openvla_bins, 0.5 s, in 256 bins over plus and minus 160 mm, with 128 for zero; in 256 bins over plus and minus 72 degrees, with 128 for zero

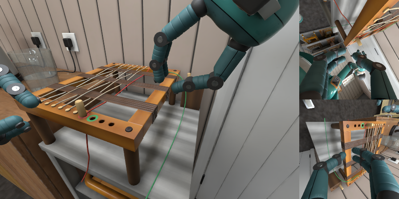R 35 -33 197, -51 57 65, -76 -65 -4, 14, tips 0 -16 146, 12 15 146, -12 15 147. L -169 16 163, 91 26 32, 7 -86 50, 15, tips 0 17 145, 12 -16 146, -12 -16 146. Base. Head 12 30. Camera 279, 0 -87 -50

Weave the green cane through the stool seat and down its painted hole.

168 127 149 102 177 177 29 128 128 128 128 128 128 128 128 128 160 84 128 157 140 160 31 128 128 128 128 128 128 128 128 128 128 128 128 128 128
